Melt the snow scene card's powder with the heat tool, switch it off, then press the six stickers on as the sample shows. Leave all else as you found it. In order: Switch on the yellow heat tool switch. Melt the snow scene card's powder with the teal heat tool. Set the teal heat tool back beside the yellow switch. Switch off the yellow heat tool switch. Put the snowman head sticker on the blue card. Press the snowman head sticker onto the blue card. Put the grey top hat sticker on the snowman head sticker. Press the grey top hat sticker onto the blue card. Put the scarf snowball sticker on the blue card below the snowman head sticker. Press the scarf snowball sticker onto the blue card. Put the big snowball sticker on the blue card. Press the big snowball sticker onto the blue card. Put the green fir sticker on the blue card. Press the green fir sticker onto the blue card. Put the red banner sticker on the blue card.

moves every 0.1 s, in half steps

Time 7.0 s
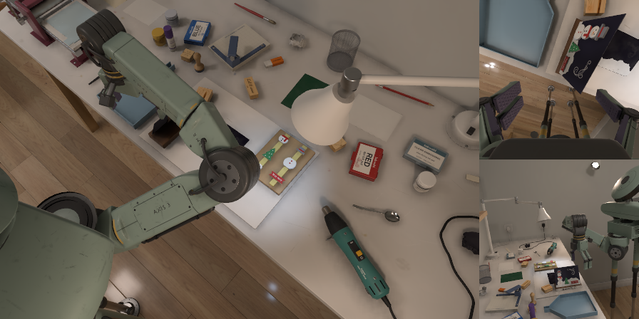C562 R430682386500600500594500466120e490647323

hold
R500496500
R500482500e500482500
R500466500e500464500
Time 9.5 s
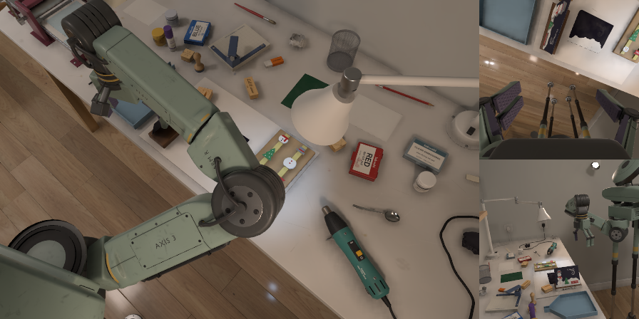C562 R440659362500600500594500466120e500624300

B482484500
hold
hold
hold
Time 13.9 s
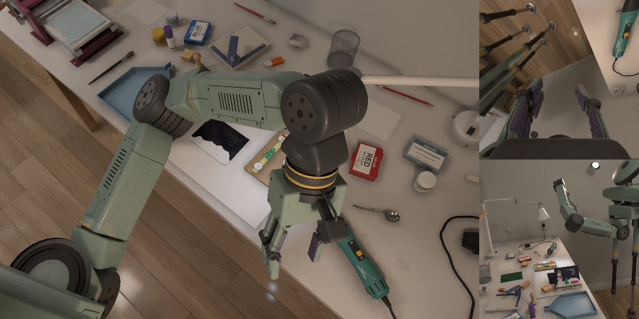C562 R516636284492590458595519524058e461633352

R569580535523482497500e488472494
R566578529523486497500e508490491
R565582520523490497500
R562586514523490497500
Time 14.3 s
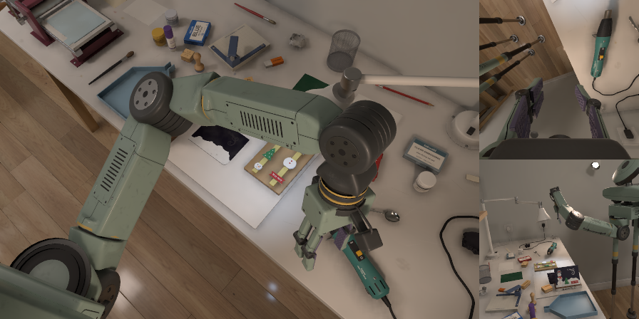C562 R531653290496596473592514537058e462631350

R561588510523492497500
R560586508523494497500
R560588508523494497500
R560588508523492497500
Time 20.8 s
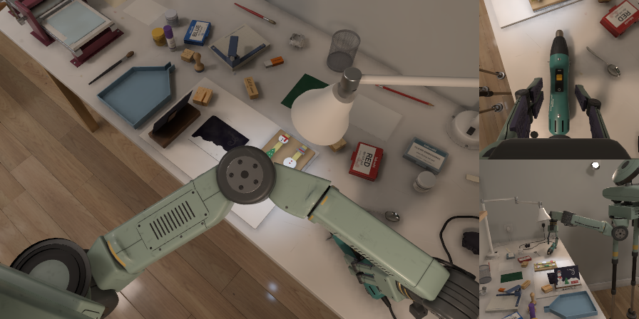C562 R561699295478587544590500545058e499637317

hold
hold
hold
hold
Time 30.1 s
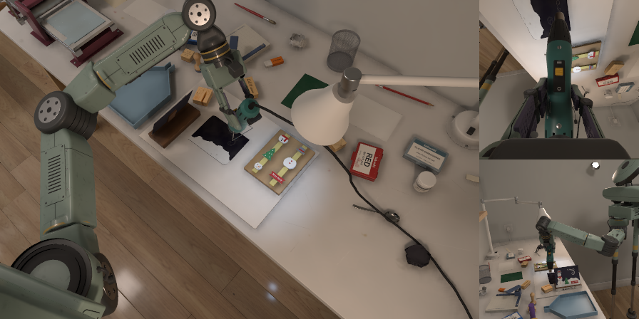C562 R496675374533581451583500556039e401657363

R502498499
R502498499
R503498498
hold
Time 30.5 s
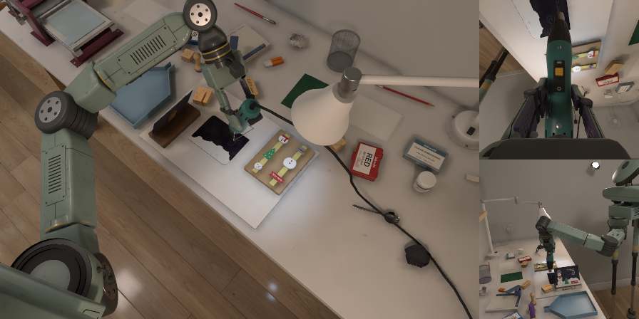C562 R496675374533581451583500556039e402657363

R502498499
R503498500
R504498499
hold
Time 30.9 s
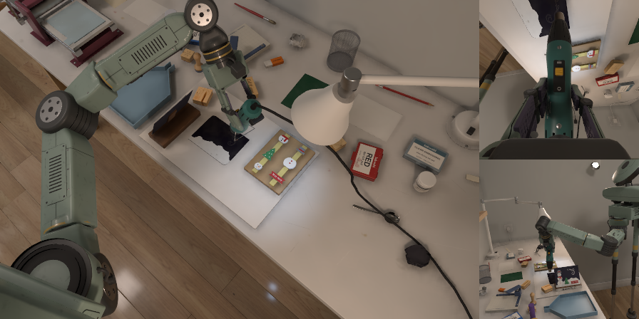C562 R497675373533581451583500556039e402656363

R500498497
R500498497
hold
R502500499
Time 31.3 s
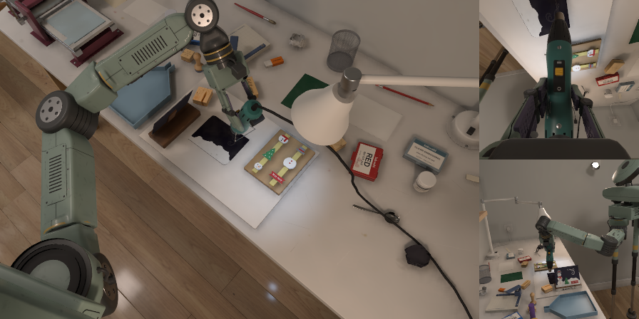C562 R497675373533581452583500556039e402656363

R500500497
R500498497
R500498497
R500498497
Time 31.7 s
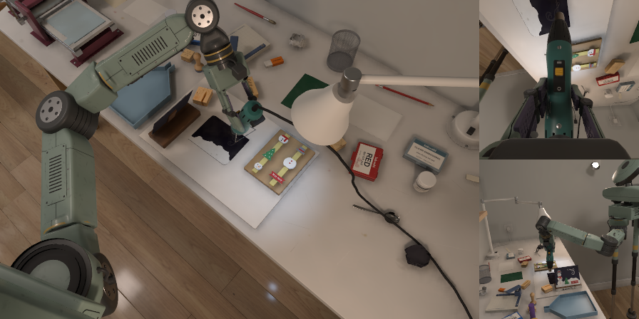C562 R497675372533581451583500556039e402657363

R499498496
hold
R499498496
hold
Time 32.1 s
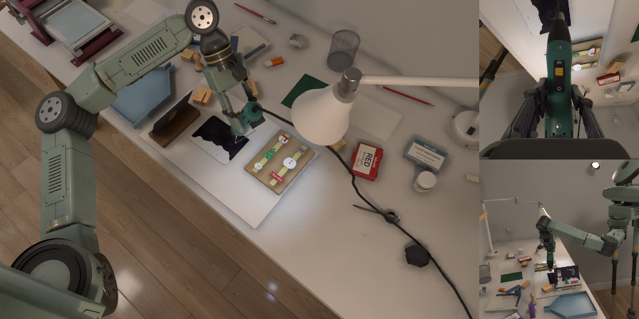C562 R497675372533581451583500556039e402657363

hold
hold
hold
R499500498
R499500496
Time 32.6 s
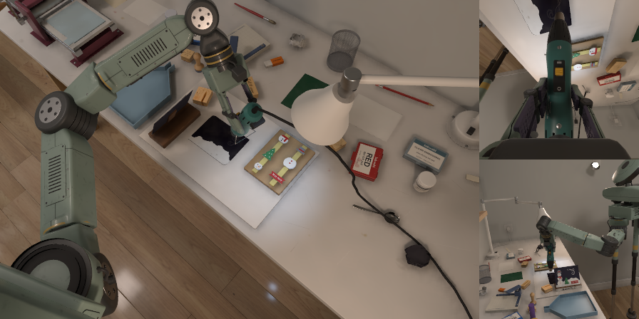C562 R497675371533581451583500556039e401657363

R499498496
hold
R498498497
hold
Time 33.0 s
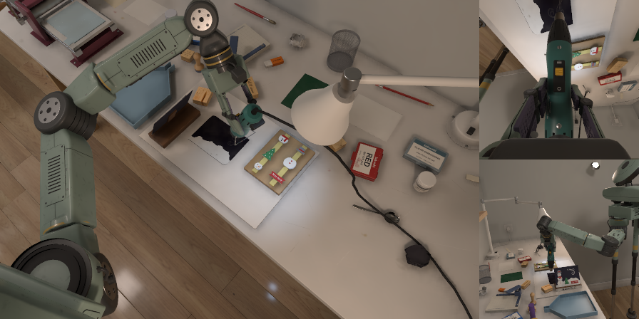C562 R497675370533581451583500556039e401657363

R499498496
hold
R500498497
R499498498
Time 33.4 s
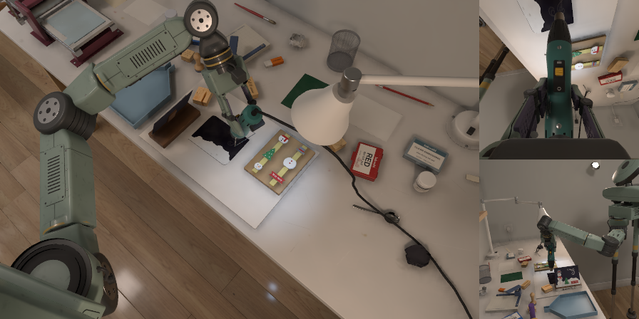C562 R497675370533581451583500556039e401657363

R499498496
hold
hold
R502500499
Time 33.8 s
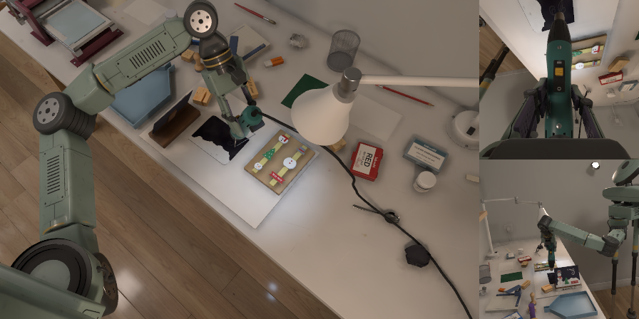C562 R497675369533581451583500556039e400657362

hold
hold
R502498499
hold
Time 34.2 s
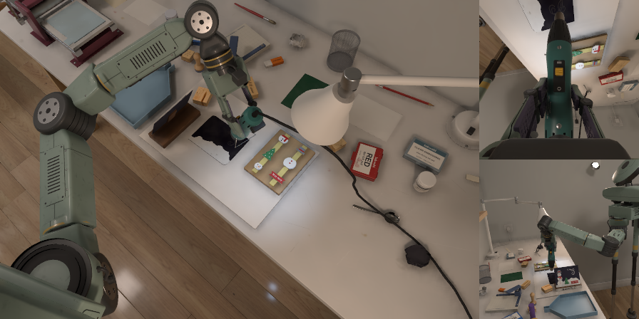C562 R498675369533581451583500556039e400657363

R502498499
R503498500
R504498499
hold
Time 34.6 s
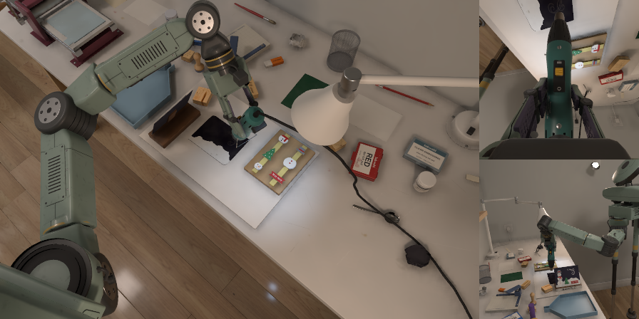C562 R498675369533581451583500556039e401657363

R503498500
R504498502
hold
R503498500
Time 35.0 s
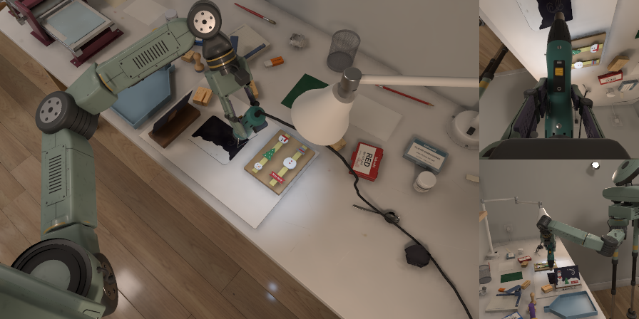C562 R499675369533581451583500556039e402657363

R504498499
R504498499
R503498500
R504498502
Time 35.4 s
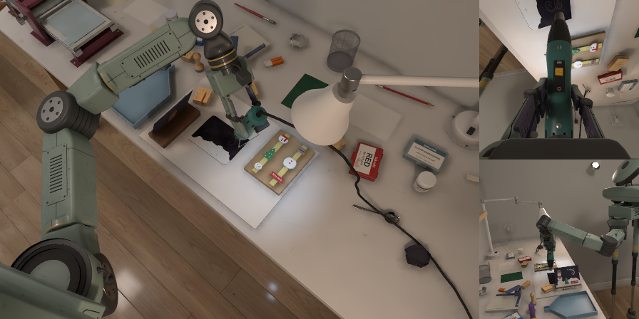C562 R500675369533581451583500556039e402657363

hold
R503498500
R503498500
R503498500
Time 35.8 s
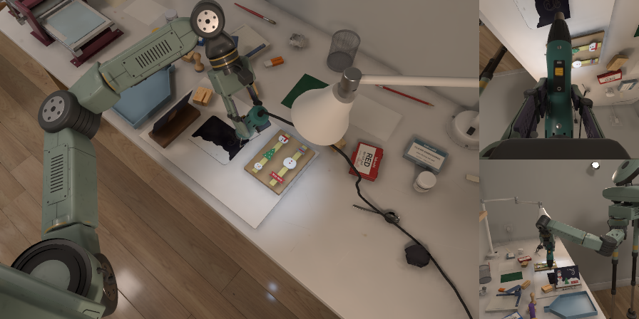C562 R501675369533581451583500556039e403657363

R503500500
hold
R502498499
hold
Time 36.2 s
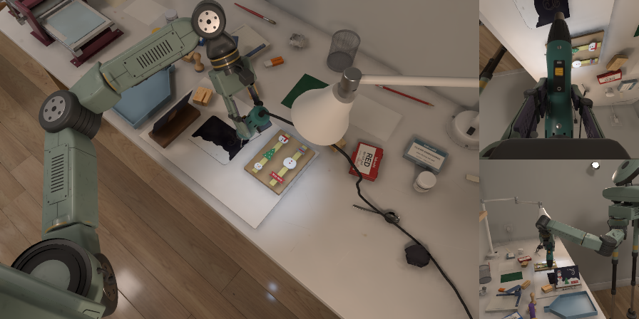C562 R501675369533581451583500556039e404657363

R502498499
hold
R500498497
hold
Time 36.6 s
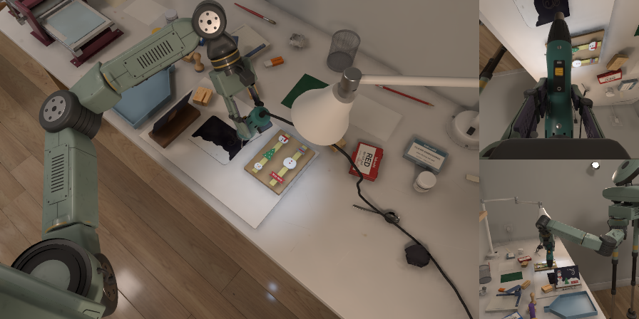C562 R501675368533581451583500556039e404657363

R499498498
R499498498
R498498497
R498498497
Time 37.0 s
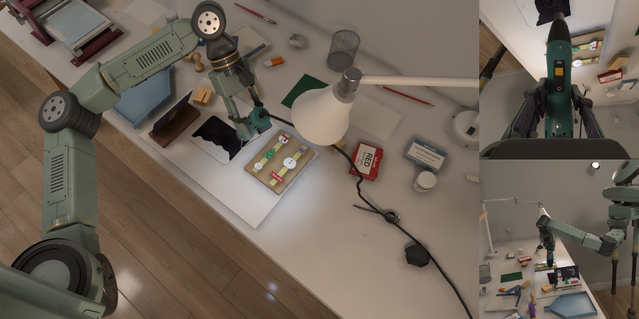C562 R501675368533581452583500556039e403657363

R498500497
R498500497
R498498497
R498498497
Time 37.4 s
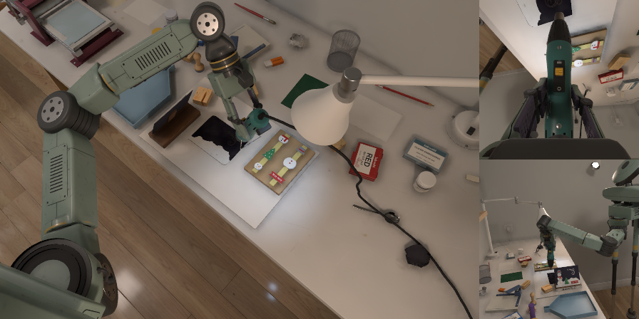C562 R501675367533581451583500556039e403657363

R498498497
R498498497
R498498497
R498500497
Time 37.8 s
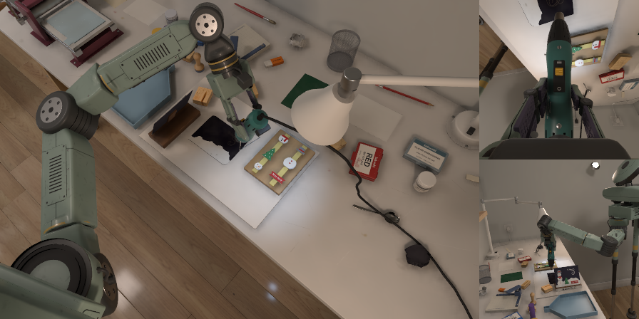C562 R500675367533581451583500556039e402657363

R498500497
hold
R499498498
hold
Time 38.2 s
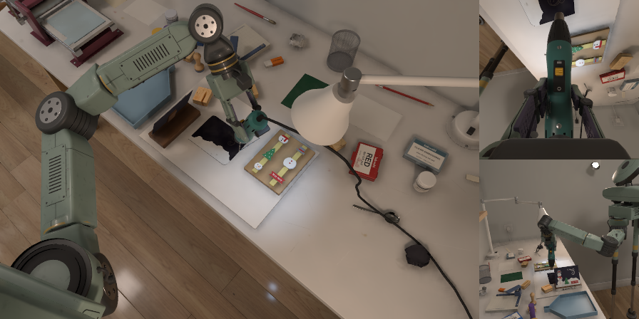C562 R500675366533581451583500556039e401657363

hold
hold
R499498498
R498498497
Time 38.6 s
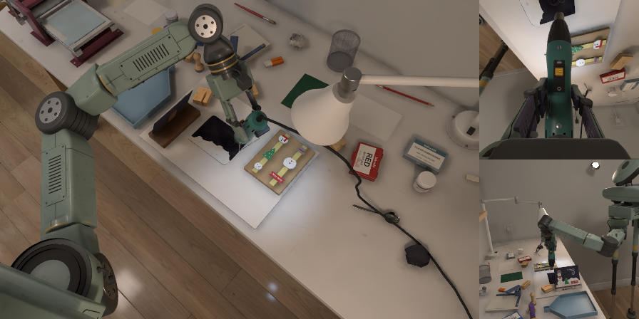C562 R500675366533581451583500556039e401657363

R496498498
R496498498
R496498498
R496500498
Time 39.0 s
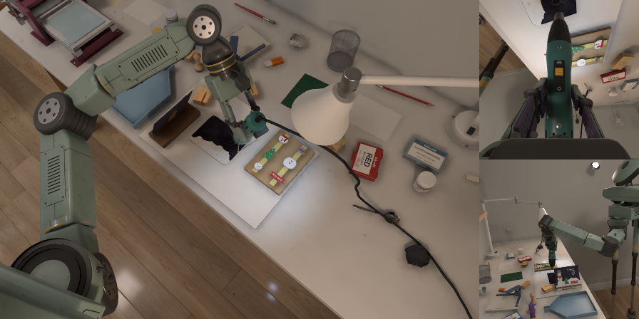C562 R499675365533581451583500556039e401657363

R496500498
hold
R498498497
hold
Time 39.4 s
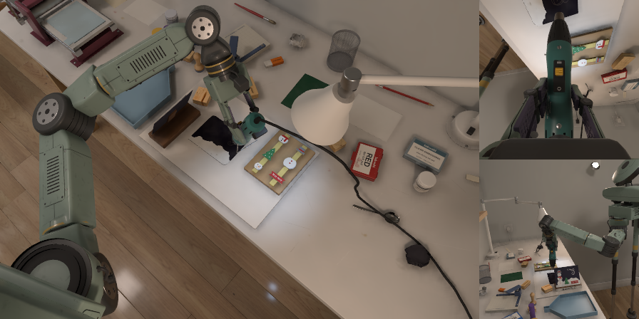C562 R498675365533581451583500556039e400658362

R497498500
R497498500
R497498500
R496498498
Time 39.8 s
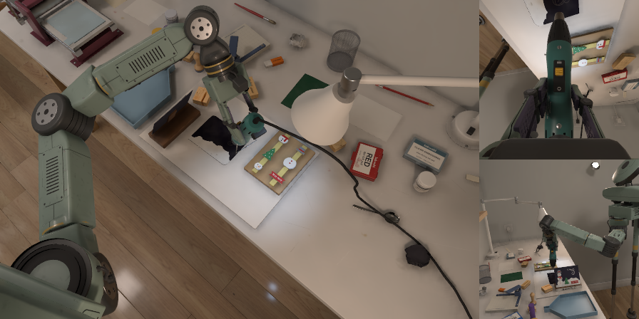C562 R498675365533581451583500556039e399658362

hold
hold
R497498500
hold
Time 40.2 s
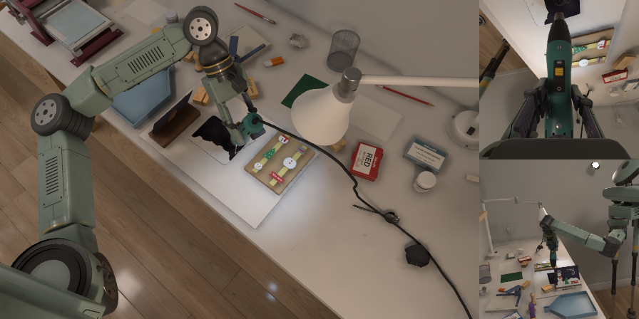C562 R497675364533581451583500556039e399658362

R497498500
R497500500
hold
R497498500
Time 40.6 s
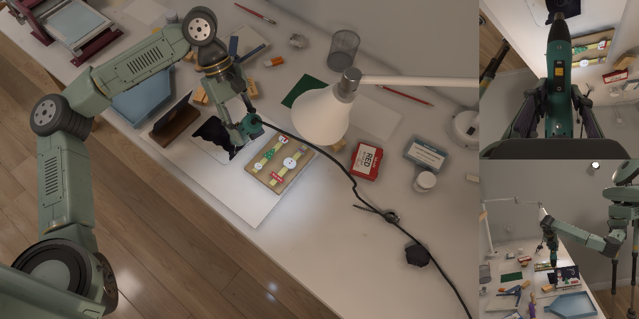C562 R497675364533581451583500556039e398658362

R497498500
R496498501
hold
hold
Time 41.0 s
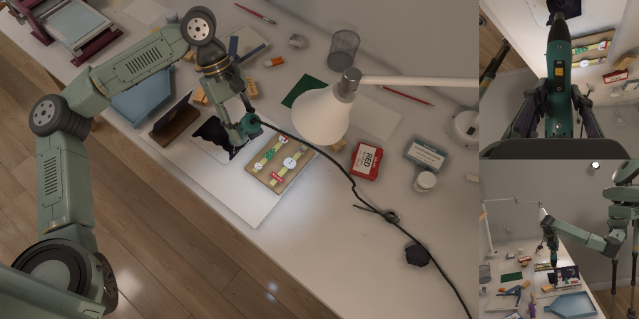C562 R496675364533581451583500556039e398658362

R498498501
R496498501
hold
hold
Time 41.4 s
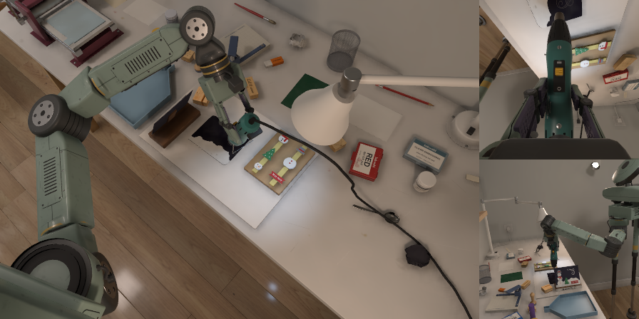C562 R496675365533581451583500556039e397658362

R498500501
R497500502
hold
R497498500
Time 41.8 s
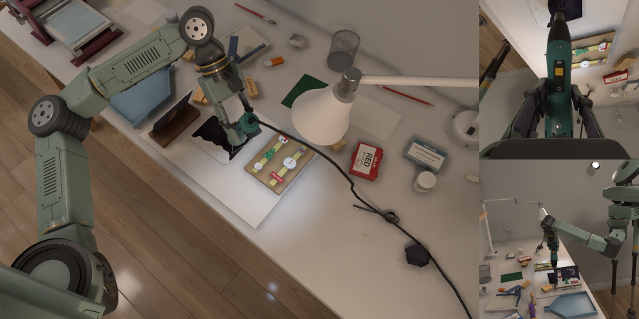C562 R495675365533581451583500556039e397658362

R497498500
R497498502
R497498502
hold
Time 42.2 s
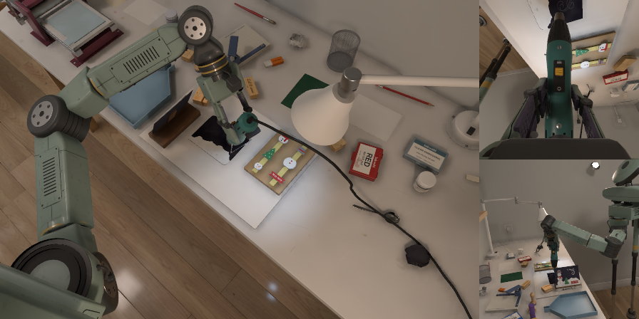C562 R495675365533581451583500556039e397658362

R497498500
hold
R498498501
R497498502
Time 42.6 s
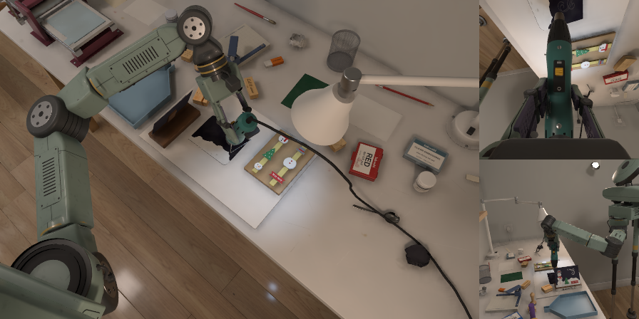C562 R494675365533581451583500556039e397658361

hold
R497498502
hold
R498498501
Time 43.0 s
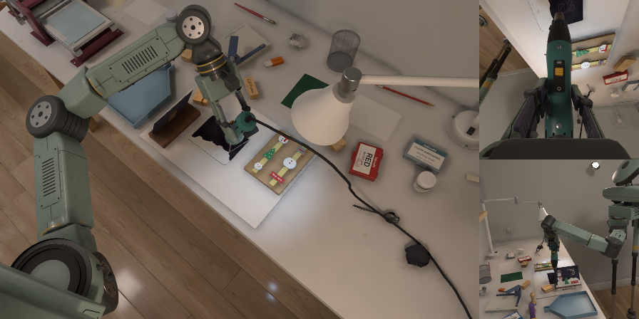C562 R494675366533581451583500556039e396658361

R497498500
R497496500
R504480489
R513460474
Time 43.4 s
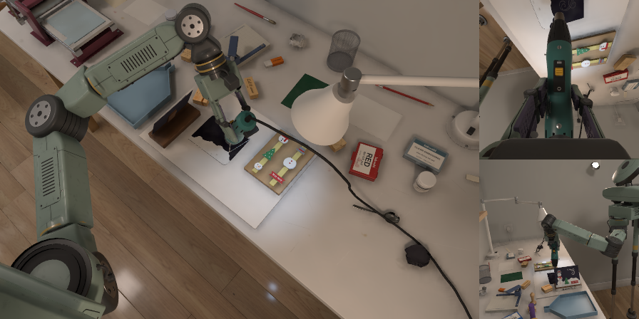C562 R494673364533581451583500556039e396658361

R518450468
R515454470
R508472484
hold
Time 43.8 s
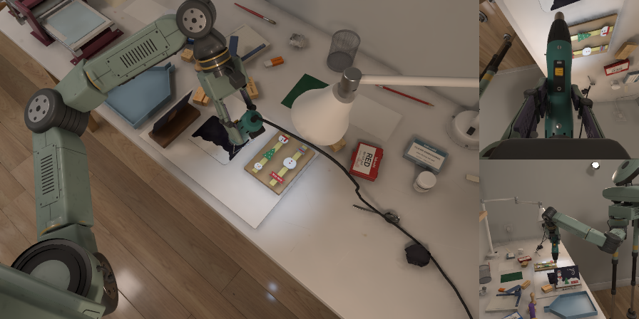C562 R497665359533581452583500556039e399652362

hold
hold
hold
R505498458511500507500e493472495
R510496416520500512500
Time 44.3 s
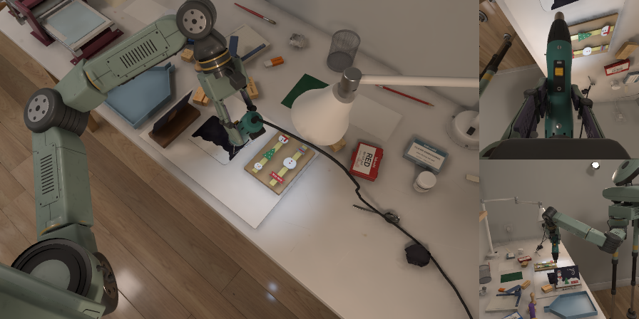C562 R497665356532583453583500556039e398651361

R511494394525502516500
R512494399522502515500
R515498404522502515500
R520500405522502515500
